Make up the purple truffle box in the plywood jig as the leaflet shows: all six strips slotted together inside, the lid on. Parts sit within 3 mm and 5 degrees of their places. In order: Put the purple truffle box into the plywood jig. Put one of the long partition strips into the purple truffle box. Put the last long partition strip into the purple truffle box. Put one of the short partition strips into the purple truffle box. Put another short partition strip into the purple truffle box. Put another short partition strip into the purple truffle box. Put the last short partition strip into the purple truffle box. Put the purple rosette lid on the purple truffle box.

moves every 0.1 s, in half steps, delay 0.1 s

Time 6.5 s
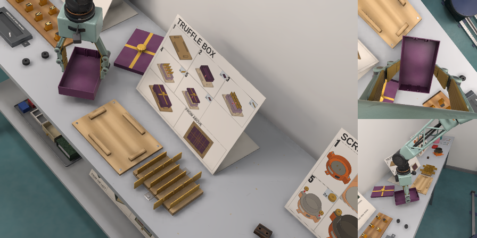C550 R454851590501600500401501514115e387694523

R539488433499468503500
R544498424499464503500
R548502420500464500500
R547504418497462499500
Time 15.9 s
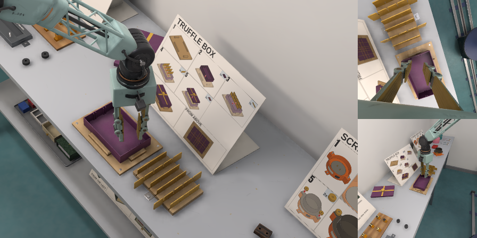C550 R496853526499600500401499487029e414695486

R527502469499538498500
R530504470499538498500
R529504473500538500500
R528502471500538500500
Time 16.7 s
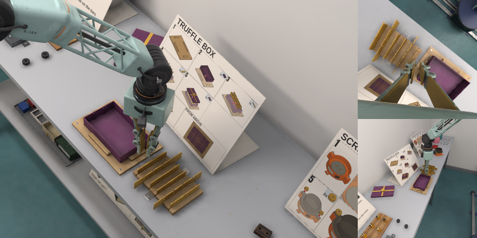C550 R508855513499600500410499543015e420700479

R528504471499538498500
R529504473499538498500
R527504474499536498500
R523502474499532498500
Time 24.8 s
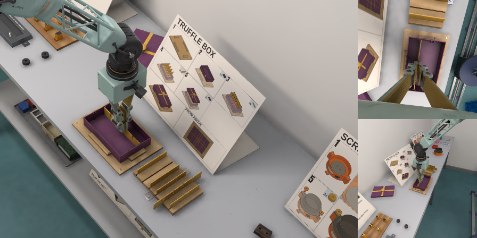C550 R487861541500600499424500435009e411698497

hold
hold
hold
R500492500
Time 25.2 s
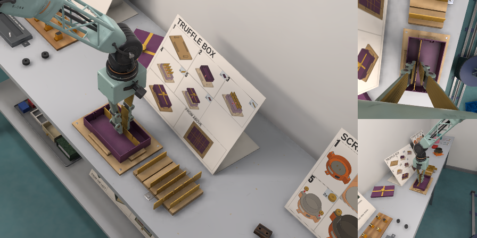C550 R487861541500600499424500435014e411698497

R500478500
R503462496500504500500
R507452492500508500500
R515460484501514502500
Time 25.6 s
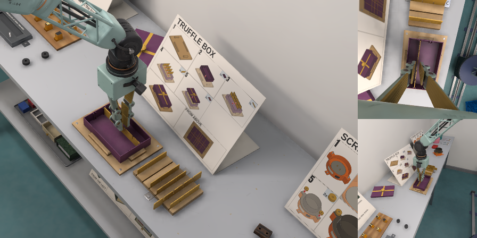C550 R488854541501600499423500437014e408694496

R522482472501522502500
R533502462501530502500
R537506456498536501500
R538504453498538501500
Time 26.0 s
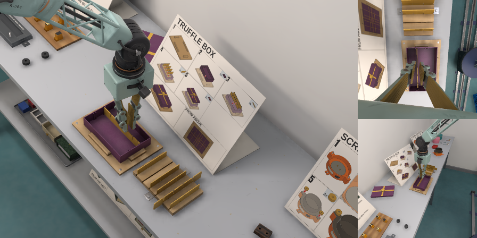C550 R494852533500600500411499454014e412695491

R538504453500538500500
R538504453499538498500
R538502453499538498500
R538504455499538498500
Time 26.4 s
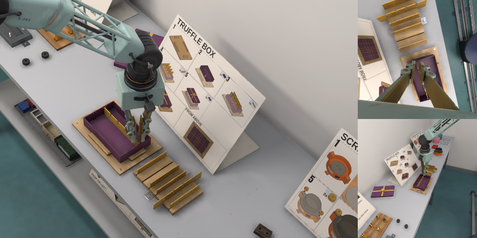C550 R502853524499600500402499481014e416697485

R539504452499538498500
R538504453499538498500
R538504453499538498500
R538504453499538498500
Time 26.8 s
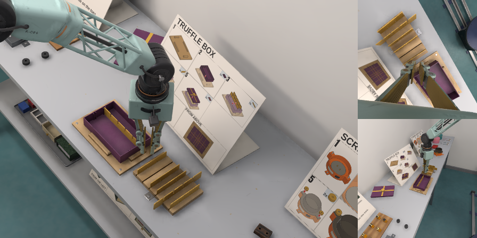C550 R510854514499600500400499509014e421700479

R538504453499538498500
R538502455499538498500
R538502453499538498500
R538504453499538498500
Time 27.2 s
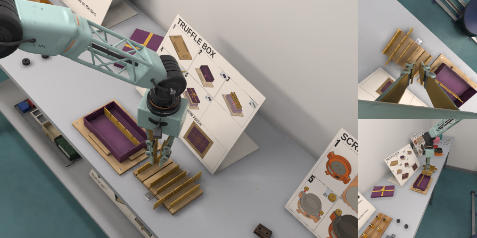C550 R518854504499600500407500537014e425704473

R538504453499538498500
R538504455499538498500
R538504455500538500500
R535504457499534498500
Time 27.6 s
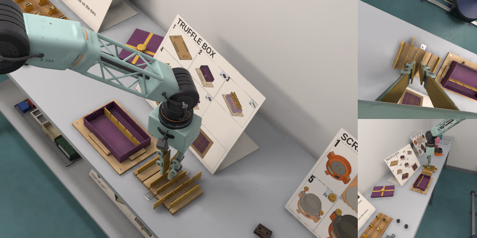C550 R526855494499600500421499562014e430708467

R530504461499530498500
R524500471499524498500
R517500481499516498500
R509502491499508498500
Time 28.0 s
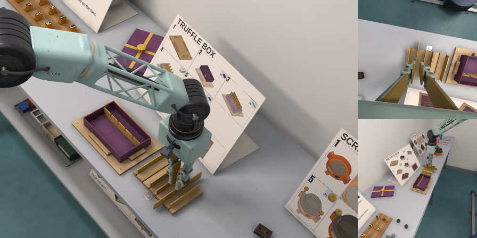C550 R531855487499600500434499575014e433711463

hold
hold
hold
R500500500
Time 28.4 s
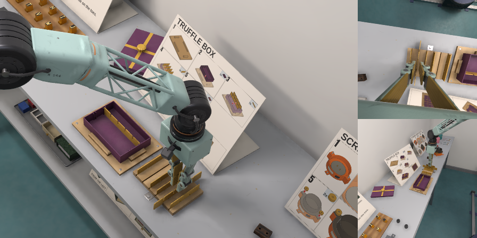C550 R531856487500600500435500576014e432711463

R500508500
R500520500
R500530500
R500532500
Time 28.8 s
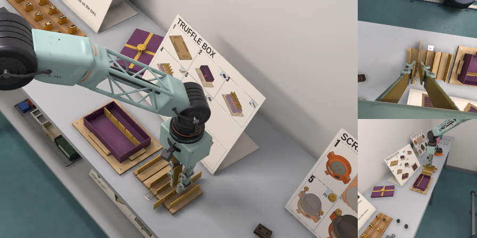C550 R531859487500600500434500576014e434713463

R500522500
R500510500
hold
hold
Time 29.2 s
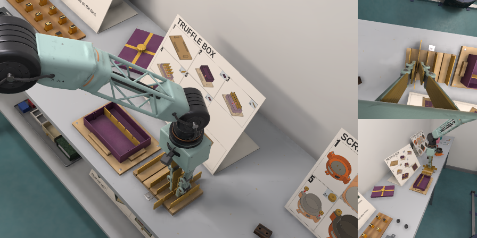C550 R531862487500600500434500576014e434715463

R500500500500500500486
hold
hold
hold
hold
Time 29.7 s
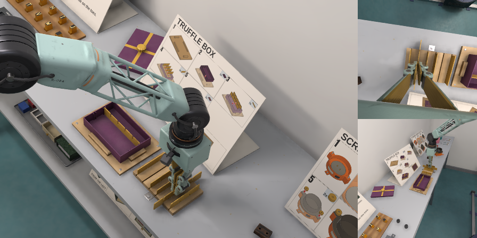C550 R531862487500600500434500576001e434715463

hold
R500492500
R501476502
R499454503
R497432504500498500500
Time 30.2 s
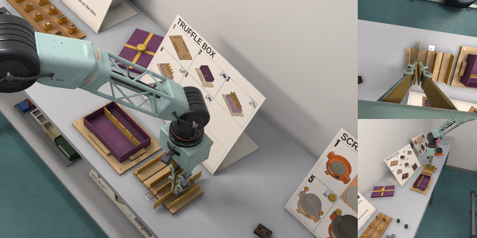C550 R531859487500600500434500576001e433712463

R487432510501488502500
R474454524499476503500
R462482536499468503500
R457496540498464501500
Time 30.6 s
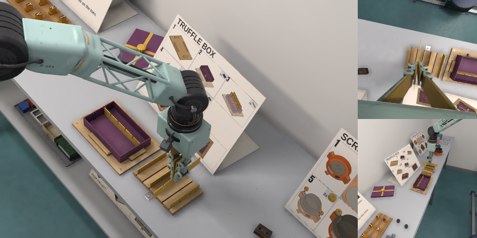C550 R528848491500600500426500567001e428704465

R455498541498462501500
R454500542501460502500
R454500542501460502500
R454498542501462502500
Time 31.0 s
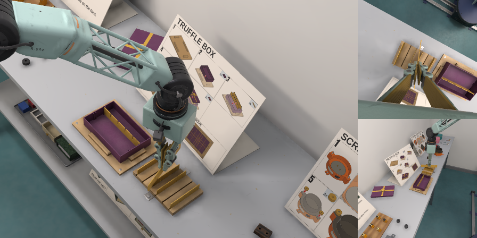C550 R518847499501600499410501543001e422698471

R454500544501462502500
R455500541499460503500
R455498541499460503500
R456500543501462502500
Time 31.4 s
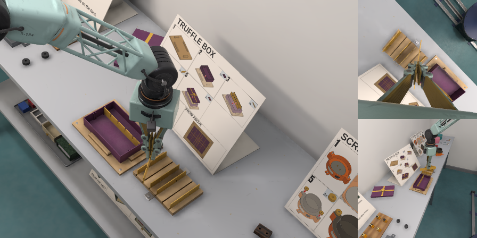C550 R508847508501600499401501515001e417694476

R454502542502462504500
R454498542501460502500
R454500544501460502500
R454500542501460502500
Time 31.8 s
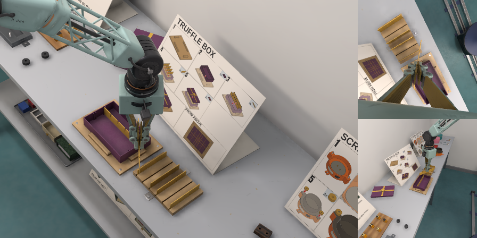C550 R499847518501600499401501486001e412690482

R455502541501462502500
R454500542501462502500
R454498544501462502500
R455498541499460503500
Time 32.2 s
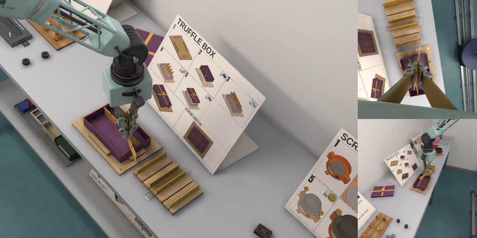C550 R489847527501600500409500458001e407687487

R460500537499464503500
R464506532501470502500
R474514524501478502500
R486522513
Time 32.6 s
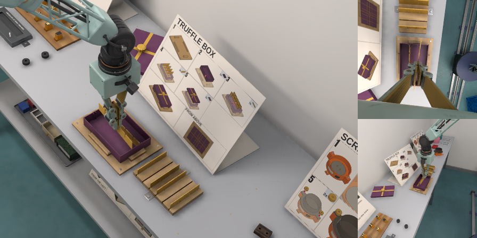C550 R481848534500600499422500437001e403686492

R495522504501496502500
hold
hold
hold
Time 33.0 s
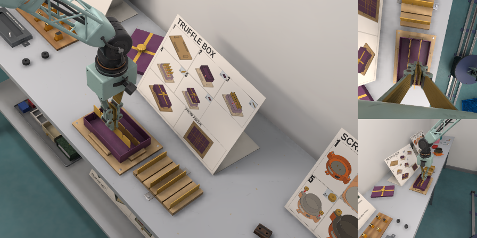C550 R480851535500600499424499435001e404687492

hold
R500502500
R500504500
R502506499
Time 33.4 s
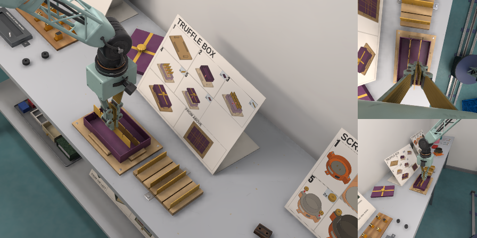C550 R480852535500600499424499435001e404688492

R500508500
R500510500
R500512500
R500512500
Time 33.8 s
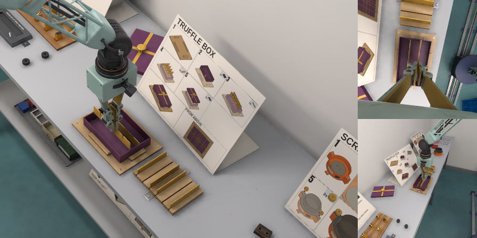C550 R480853535499600500424499434001e405689493

R500516500
R501514502
R500512500
R500512500
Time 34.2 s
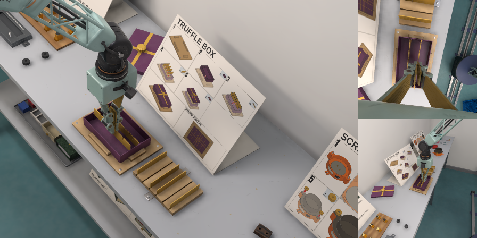C550 R480856535500600499424499435001e406690493

R500510500
R500512500
R500512500
R500512500
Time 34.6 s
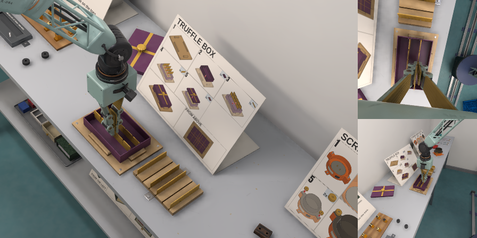C550 R480859535500600499424499435001e407692494

R500510500
R500510500
R500508500
hold
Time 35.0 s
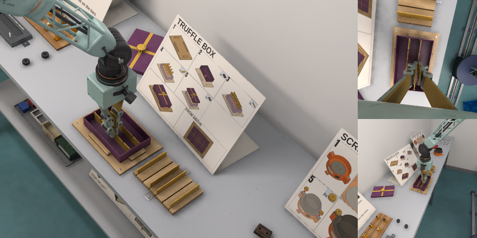C550 R480861535500600499424499435001e408693494

R500502500
hold
hold
R500502500503500501510
R500502500503500501508
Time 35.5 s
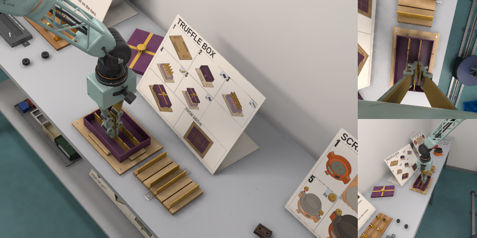C550 R480861535500600499424500435004e408693494

hold
hold
R499492498
R500478500
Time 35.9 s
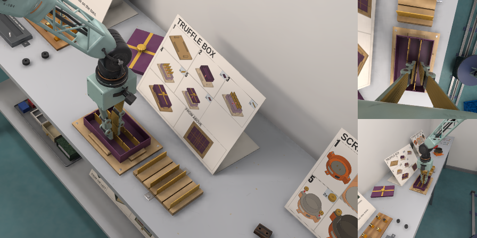C550 R480861535500600500424500435014e408693494

R502462499500502500500
R505452497500508500500
R511462490498516501500
R517482485498524501500
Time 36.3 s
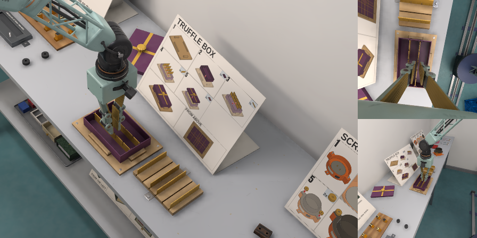C550 R481852534500600500421500439014e405688492

R525500482500530500500
R525504479500536500500
R525504479500538500500
R526504481500538500500
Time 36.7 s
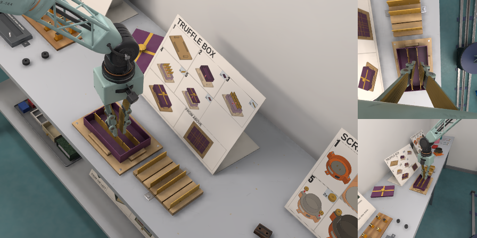C550 R486852530500600500408500461014e408690489

R527504478500538500500
R529504477499538498500
R527504478499538498500
R526504481499538498500
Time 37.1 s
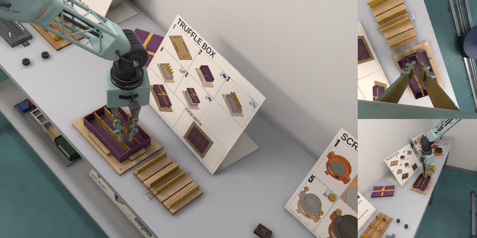C550 R492853526499600500401499489014e412692486

R527502478500538500500
R527504478500538500500
R527504478499538498500
R527504478499536498500
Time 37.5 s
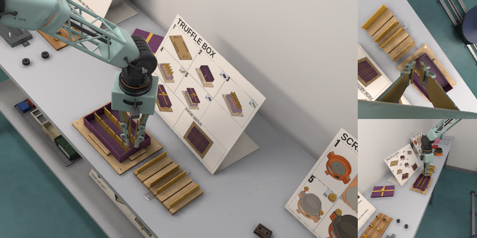C550 R498854521499600500401499517014e415695484

R527504478499536498500
R527504478499538498500
R527502478499538498500
R527502478500538500500
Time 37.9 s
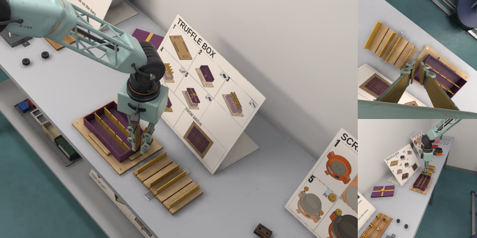C550 R503855516500600499410500544014e418697481

R527504478500538500500
R528504480499538498500
R524504480499534498500
R521502483499530498500
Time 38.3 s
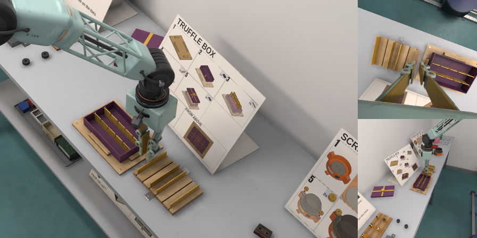C550 R509855512499600499425500566014e421700478

R516502488499524498500
R512502492499516498500
R506500495500508500500
hold
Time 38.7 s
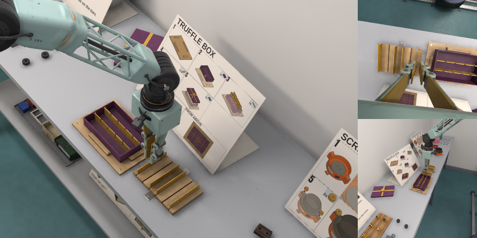C550 R512856510499600499435500576014e423702477

hold
R500500500
hold
R500508500
R500522500
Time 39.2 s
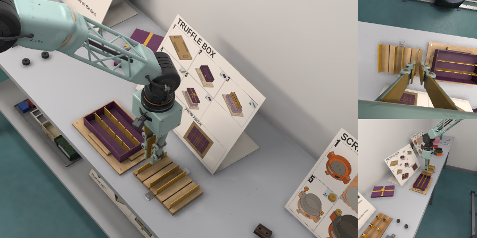C550 R512856510499600499435500576014e423702477

R500532500
R500532500
R500520500
R500510500
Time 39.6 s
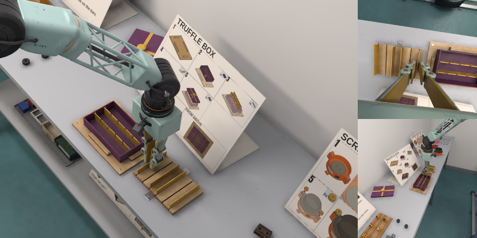C550 R512862510499600499435500576014e425706478

hold
R500500500501500497486
hold
hold
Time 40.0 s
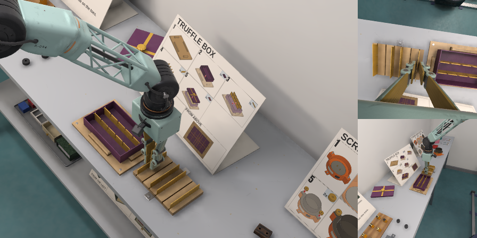C550 R512862510500600500435500576009e424705478

hold
hold
hold
R500498500
R500488500
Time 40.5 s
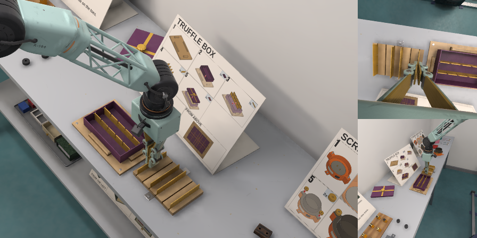C550 R512862510500600500435500576001e424705478

R500472500
R498452501
R495438504
R483442519499500503500
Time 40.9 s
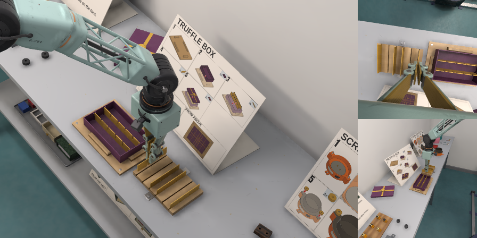C550 R511853510501600500435501576001e421699477

R466456536
R450480553
R440492564
R433500569
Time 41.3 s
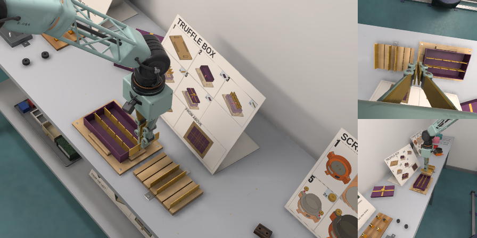C550 R502847520500600499435501576001e414693482

R431502573
R430500576
R428498576
R432500570
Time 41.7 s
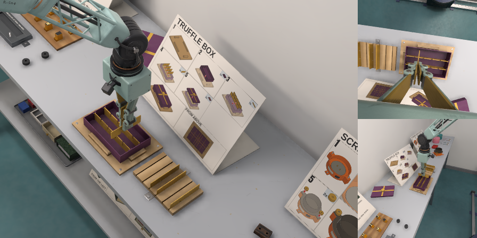C550 R487847536501600499435501576001e406689492

R437500563
R450504553
R460512541
R476520525
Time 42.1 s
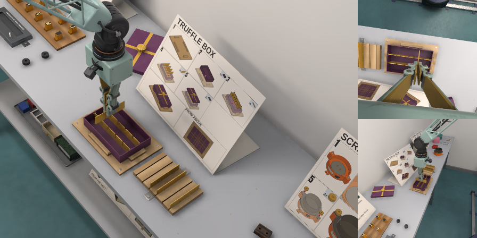C550 R476848548500600499435501576001e400688499

R491520509
R499512503
hold
R500500500
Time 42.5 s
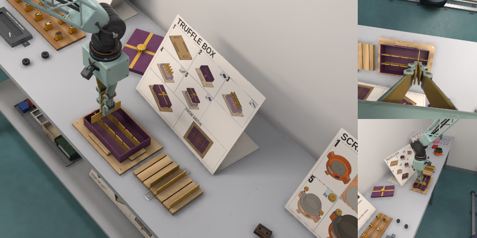C550 R475851549499600499434500576001e401689500

hold
hold
R500502500
R500504500
R500508500
